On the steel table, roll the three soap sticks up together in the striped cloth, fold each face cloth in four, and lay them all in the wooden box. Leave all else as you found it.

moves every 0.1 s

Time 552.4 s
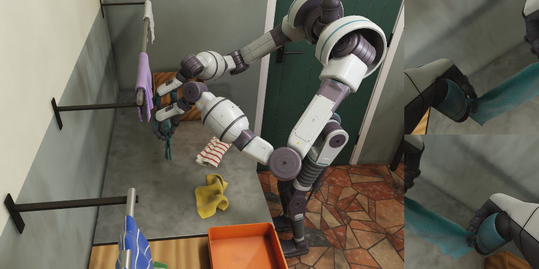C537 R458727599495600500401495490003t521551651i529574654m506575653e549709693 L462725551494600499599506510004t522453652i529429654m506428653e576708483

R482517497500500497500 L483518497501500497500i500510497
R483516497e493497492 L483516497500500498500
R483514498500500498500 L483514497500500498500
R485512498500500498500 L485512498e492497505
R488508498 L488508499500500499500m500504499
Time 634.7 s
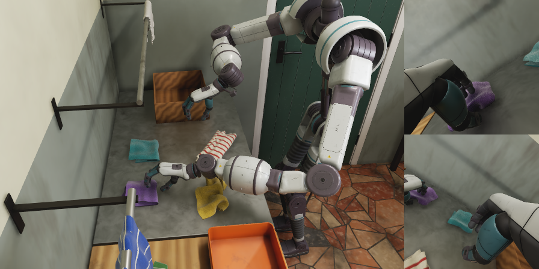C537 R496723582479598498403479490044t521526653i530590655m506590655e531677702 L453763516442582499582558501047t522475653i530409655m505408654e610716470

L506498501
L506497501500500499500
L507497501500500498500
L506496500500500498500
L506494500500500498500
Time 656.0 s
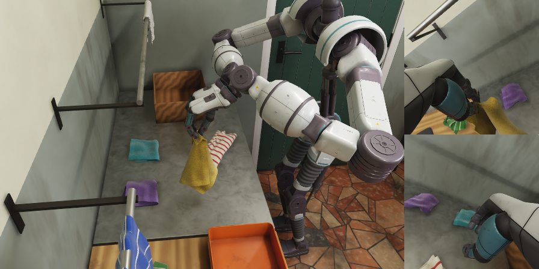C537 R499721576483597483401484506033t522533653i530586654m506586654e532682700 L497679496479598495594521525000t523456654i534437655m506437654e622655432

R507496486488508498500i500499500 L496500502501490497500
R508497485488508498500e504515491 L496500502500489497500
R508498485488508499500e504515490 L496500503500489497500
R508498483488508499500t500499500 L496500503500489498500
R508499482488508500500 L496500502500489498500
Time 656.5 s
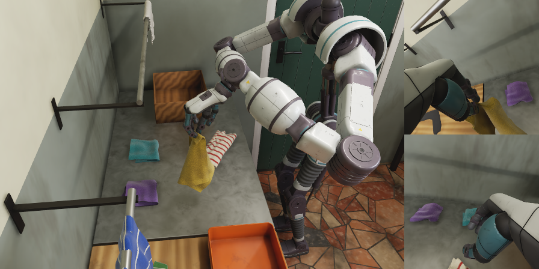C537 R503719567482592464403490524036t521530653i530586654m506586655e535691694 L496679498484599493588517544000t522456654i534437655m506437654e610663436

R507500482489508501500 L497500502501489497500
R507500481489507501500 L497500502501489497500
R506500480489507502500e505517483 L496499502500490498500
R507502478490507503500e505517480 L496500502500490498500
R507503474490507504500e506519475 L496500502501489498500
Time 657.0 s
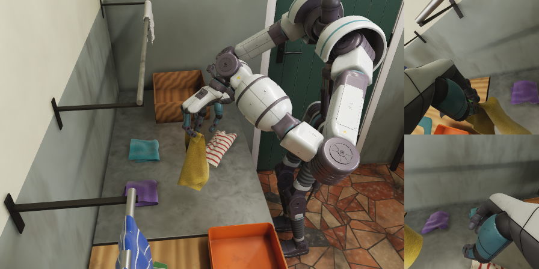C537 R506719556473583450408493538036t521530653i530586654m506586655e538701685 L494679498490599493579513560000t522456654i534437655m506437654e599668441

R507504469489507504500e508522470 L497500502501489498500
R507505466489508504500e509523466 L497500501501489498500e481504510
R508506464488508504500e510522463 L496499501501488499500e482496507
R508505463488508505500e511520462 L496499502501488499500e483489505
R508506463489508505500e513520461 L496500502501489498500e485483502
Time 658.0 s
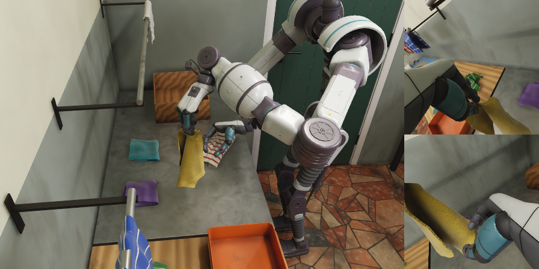C537 R512723520448556435421499562036t521530653i530586654m506586655e549719649 L491679500497600495551506586000t521456654i534438655m506436654e584653444

R503503484495503502500 L499499501501496500500e496485499
R501502492 Le498493500
R500500498 L500499500500499500500
R500499500
hold
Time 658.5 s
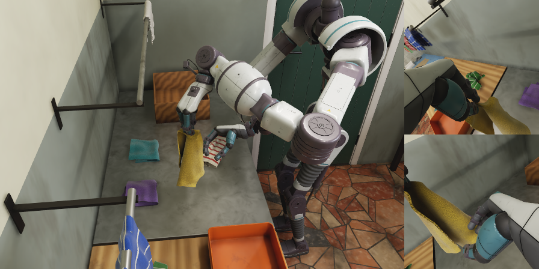C537 R513724517446553434423500563036t521530653i530586654m506586655e551720644 L491679500497600495548506587000t521456654i534438655m506436654e583649444

hold
hold
hold
hold
hold
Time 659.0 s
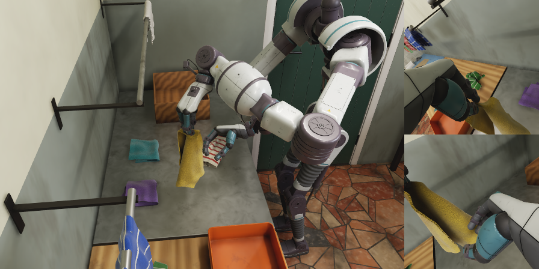C537 R513724517446553434422500563036t521530653i530586654m506586655e551720644 L490679500497600495549506587000t521456654i534438655m506436654e583649444

hold
hold
hold
hold
hold
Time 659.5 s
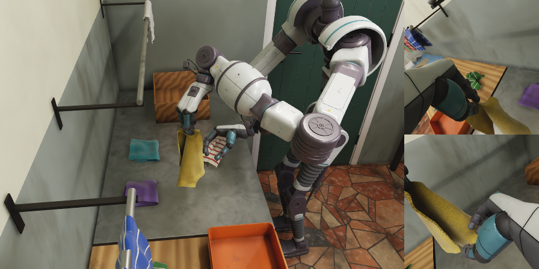C537 R513724517446553434422500563036t521530653i530586654m506586655e551720644 L490679500497600495549506587000t521456654i534438655m506436654e583649444

hold
hold
hold
hold
hold
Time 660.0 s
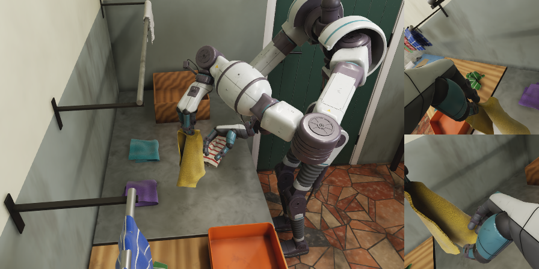C537 R513724517446553434422500563036t521530653i530586654m506586655e551720644 L490679500497600495549506587000t521456654i534438655m506436654e583649444

hold
hold
hold
hold
hold
R499501497500501500500
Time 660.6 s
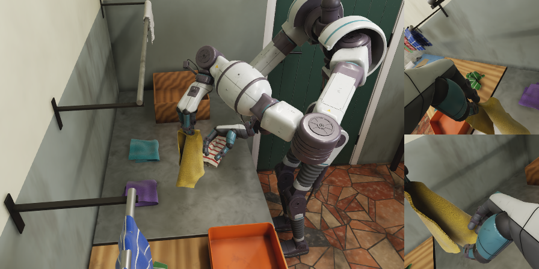C537 R513724517446553434422500563036t521530653i530586654m506586655e551720644 L490679500497600495549506587000t521456654i534438655m506436654e583649444

R497502493500503500500
R496503490500504500500
R495504488500505500500
R494505487500505500500e511505479
R494505486500505500500e511505479
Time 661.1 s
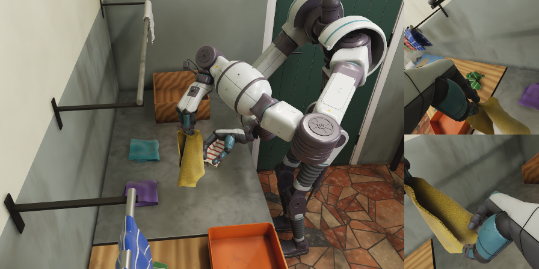C537 R510726512442553438427500569036t521530653i530586654m506586655e554722636 L490679500497600495549506587000t521456654i534438655m506436654e583649444

R494505487500504500500
R493504488
R493503489500502500500
R493504489
R493504488500501500500
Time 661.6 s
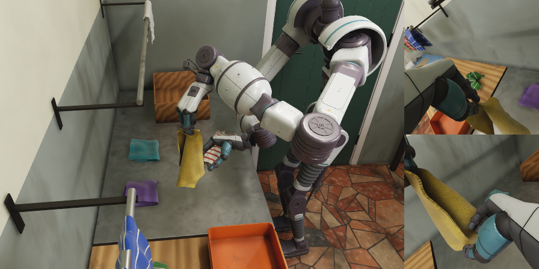C537 R506728505439553441431500572036t521530653i530586654m506586655e557722628 L490679500497600495549506587000t521456654i534438655m506436654e583649444

R493504488500501500500
R493504489e495492489
R494504491500501500500e491490491
R494503493e494492493
R496503495
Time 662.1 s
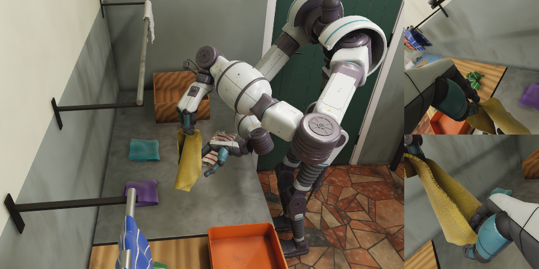C537 R503730500438553442432500573036t521530653i530586654m506586655e555719622 L490679500497600495549506587000t521456654i534438655m506436654e583649444

hold
hold
hold
hold
hold
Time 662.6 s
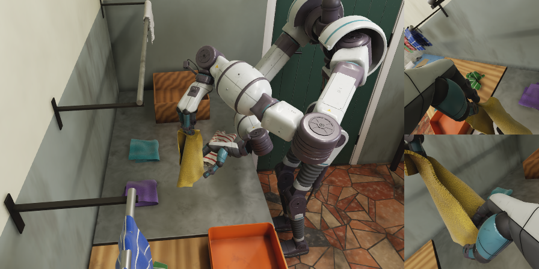C537 R502730499438553442432500573036t521530653i530586654m506586655e555718622 L491679500497600495549506587000t521456654i534438655m506436654e583649444

hold
hold
hold
hold
hold
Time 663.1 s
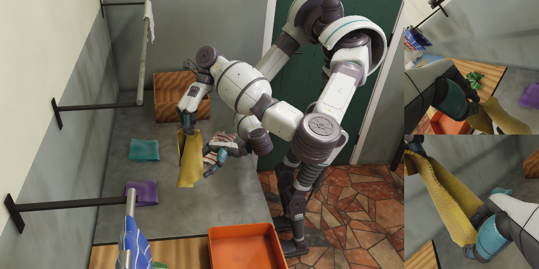C537 R502730499438553442432500573036t521530653i530586654m506586655e555718622 L491679500497600495549506587000t521456654i534438655m506436654e583649444

hold
hold
hold
hold
hold
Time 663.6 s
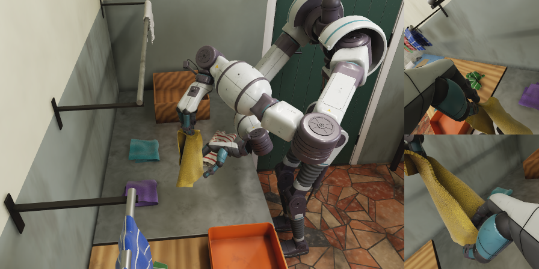C537 R502730499438553442432500573036t521530653i530586654m506586655e555718622 L490679500497600495549506587000t521456654i534438655m506436654e583649444

hold
hold
hold
hold
hold
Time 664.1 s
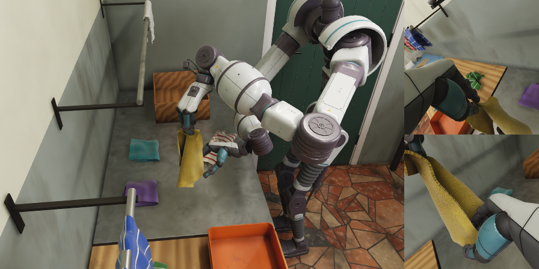C537 R502730499438553442432500573036t521530653i530586654m506586655e555718622 L490679500497600495549506587000t521456654i534438655m506436654e583649444

hold
hold
hold
hold
hold
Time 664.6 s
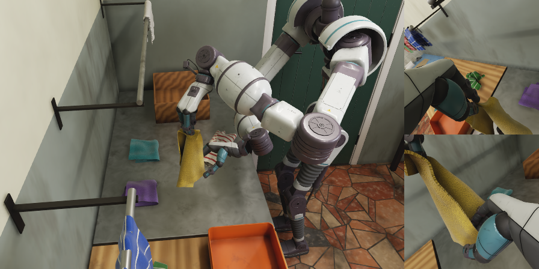C537 R502730499438553442432500573036t521530653i530586654m506586655e555718622 L490679500497600495549506587000t521456654i534438655m506436654e583649444

hold
hold
hold
hold
hold
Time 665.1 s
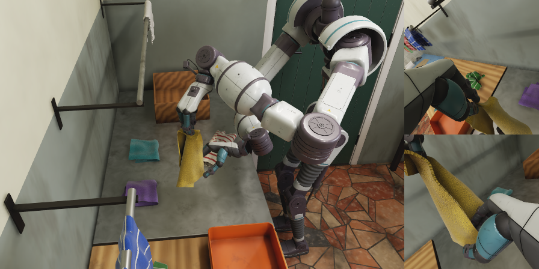C537 R502730499438553442432500573036t521530653i530586654m506586655e555718622 L490679500497600495549506587000t521456654i534438655m506436654e583649444

hold
hold
hold
hold
hold
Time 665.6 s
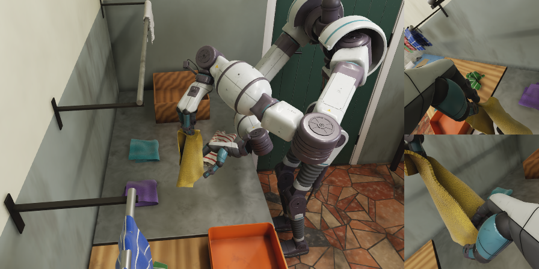C537 R502730499438553442432500573036t521530653i530586654m506586655e555718622 L490679500497600495549506587000t521456654i534438655m506436654e583649444

hold
hold
Rt500503500i500498500m500497500
Rt500505500i500496500m500495500
Rm500495500
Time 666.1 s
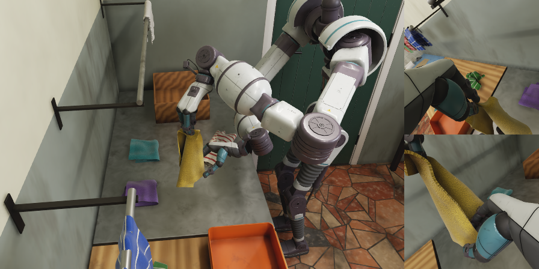C537 R502730499438553442432500573031t521532653i530584654m506583655e555718622 L490679500497600495549506587000t521456654i534438655m506436654e583649444

Rt500504500i500496500m500495500
Rt500504500i500496500m500495500
Rt500504500i500496500m500495500
Rt500504500i500496500m500495500
Rt500504500i500496500m500495500
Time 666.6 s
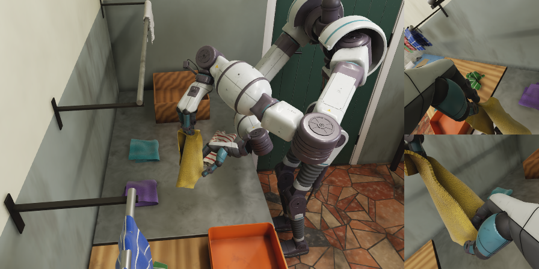C537 R502730499438553442432500573018t522539653i530578654m506575655e555718622 L490679500497600495549506587000t521456654i534438655m506436654e583649444

Rt500504500i500496500m500495500
Rt500504500i500496500m500494500
Rt500504500i500496500m500494500
Rt499504500i500496500m500494500
Rt499504500i500496500m500494500
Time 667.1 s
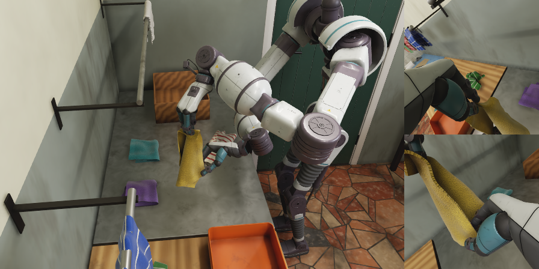C537 R502730499438553442432500573004t522545653i530572654m506566655e555718622 L490679500497600495549506587000t521456654i534438655m506436654e583649444

Rt500505500i500495500m500494499
Rt500506500i500495500m500495499
Rt500502499i500494500
Ri500493500m500497499
Ri500492499
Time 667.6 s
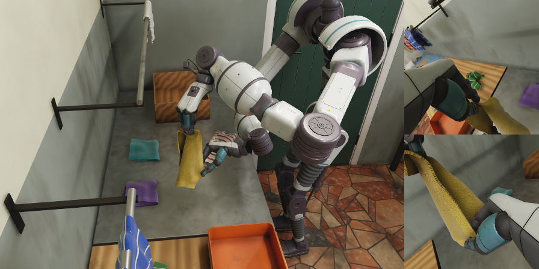C537 R502730499438553442432500573002t521543654i530566656m505563656e555718622 L490679500497600495549506587000t521456654i534438655m506436654e583649444

Rt501513497i500494498m501496498
Rt502522494i499491495m501493496
Rt503529491i499488494m501490495
Rt503528490i499486493
hold
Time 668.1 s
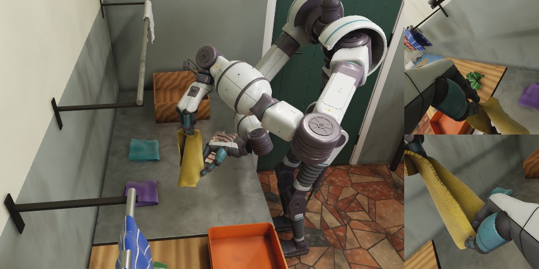C537 R502730499438553442432500573000t522546654i530565655m505564656e555718622 L490679500497600495549506587000t521456654i534438655m506436654e583649444

hold
R499499505501498500500 L501500498
R499497512502496499500 L502500495501501500500e506492495
R499496518503493498500 L503500492e510488492
R499495522504492497500 L504500491500501500500e512489492
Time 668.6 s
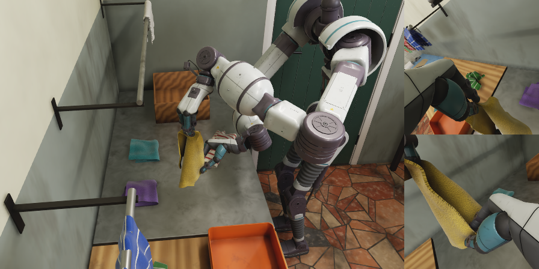C537 R502730503442556440428499569000t523547654i530566655m505562655e552719628 L491679498497600496549505587000t521456654i534438655m506436654e585646442

R497493524505491496500 L504501490501502500500e513493493
R497492524506490496500 L505502488501502499500
R498493523507489497500e484490535 L505504488501502499500
R497492521507489498500e483487532 L505503489500502500500
R497491518507490498500e484486527 L504503490500502500500
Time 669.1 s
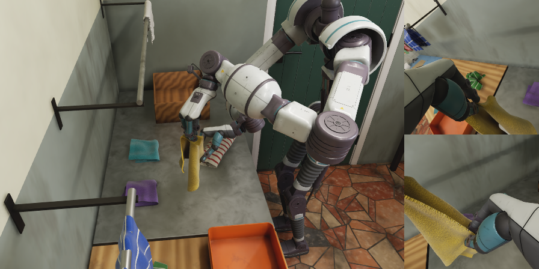C537 R501726515456565438416496555000t523547654i530566655m505562655e544714646 L493680492498600497552504585000t521456654i534438655m506436654e592644438

R498492515508490497500 L504506491501502499500
R497489513509490498500 L504505490501503500500
R496487513509491499500 L505506490501503500500
R497487512509491499500 L505508490500503500500
R498487511510490499500e484479514 L505509491500503500500
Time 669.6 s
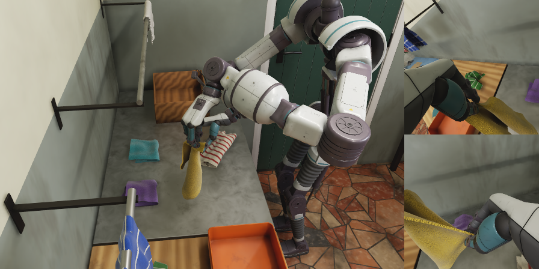C537 R501721523469576442408492539000t523547654i530566655m506562655e537707655 L496684487499600498557503582000t521456654i534438655m506436654e599644436

R497486510510490499500e483477512 L505509492501503500500
R497486508510491499500e485478509 L504510493501503500500
R498487506509491499500e486480507 L504510494
R498487505509491500500e487480506 L504509494500502500500
R498487504509491500500e487480505 L504510495500503499500
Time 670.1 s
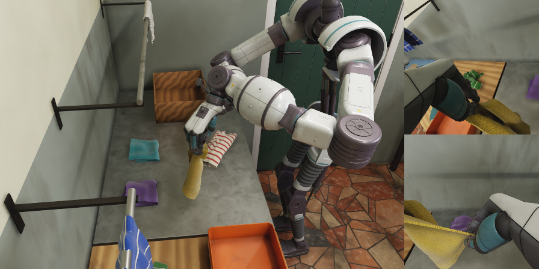C537 R500714527479585452403487520000t523547654i530566655m506561655e529695660 L498689484499600499560502580000t522457654i534438655m506436654e606644433

R498485503509491501500e487478504 L503510496501503500500
R498485502509490501500 L504511496501503500500
R498486502509490502500 L504512496
R498486502509491502500 L504512496500502500500
R498487502508491502500 L503511497500503500500
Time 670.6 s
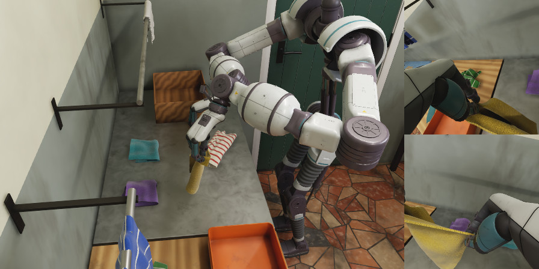C537 R499707529483592463402482501000t523547654i530566655m506561655e523684661 L500695482499600499564501577000t522457654i534438655m506436654e610644432

R497487502507492502500 L502509497
R498489502506493502500 L502508497500502499500
R498492501505495501500 L502507497
R498494501503496501500e495488502 L502505497500501500500
Rt501524491
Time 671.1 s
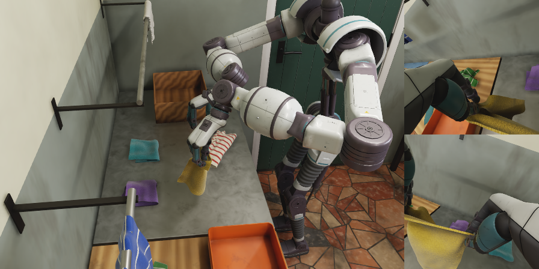C537 R499702529484594471403480487000t523547654i530566655m506560655e520677662 L501699482500600500567500574000t522457654i534438655m506436654e613644432

hold
hold
hold
hold
hold
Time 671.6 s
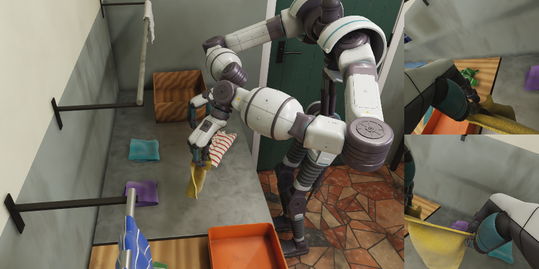C537 R498702530484594471403480487000t523547654i530566655m506560654e519676662 L501699482500600500567500574000t522457654i534438655m506436654e613644432

hold
hold
hold
hold
hold
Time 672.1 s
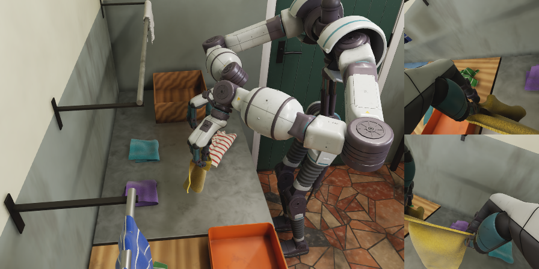C537 R498702530484594471403480487000t523547654i530566655m506560654e519676662 L501699481500600500567500574000t522457654i534438655m506436654e613644432

hold
hold
hold
R502501501500501500500 L500500498500498500500
R504501500500502501500 L500501497500496500500
